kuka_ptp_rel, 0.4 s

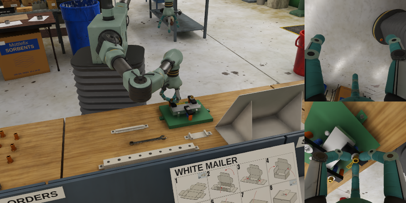R joints 64 64 -66 131 -140 122 85, 363 -296 71, 0 0 -100, -47 88 0, 21, tips 0 -19 133, 16 9 133, -16 10 133. L joints -10 121 5 106 -89 91 -100, 375 476 235, 0 0 -100, 0 -100 0, 142, tips 0 82 147, 71 -41 147, -71 -41 147. Torso joints 370. Base. Camera 292 -1484 788, -3 86 -52, 100 1 -3

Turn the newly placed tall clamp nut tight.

R: PTP_REL {A1 6.30, A2 0.72, A3 -7.98, A4 -0.18, A5 3.41, A6 -4.94, A7 -41.71}
R: GRIP(20.8)
